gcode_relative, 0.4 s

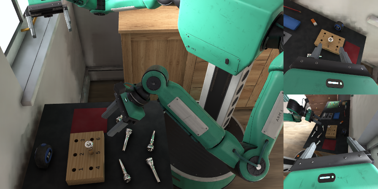R 534 -415 324, 40 76 -50, 89 -46 2, 110. L 608 -64 182, 63 -34 -70, -47 -88 1, 60. Camera 885 329 840, -49 -45 -74, -68 74 0

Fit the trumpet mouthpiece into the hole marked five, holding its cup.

T2 G91 G1 X-4.3 Y2.8 Z7.9
